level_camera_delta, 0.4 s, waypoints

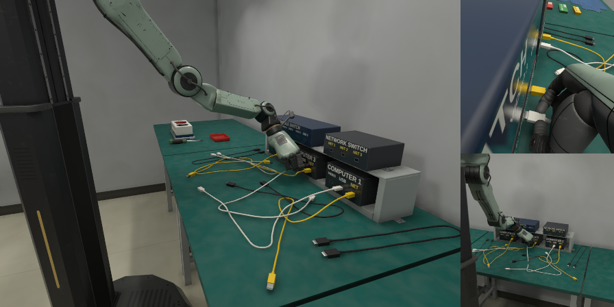R 261 371 962, 40 90 16, 15 10 -98, 0, tips 18 43 127, 24 71 131, 8 54 76, -14 52 67. Base. Camera 1211, -1 30 95, 100 2 0

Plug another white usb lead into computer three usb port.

R513497511501498497500t509523487i505474483m500501499r500500500 B500500500
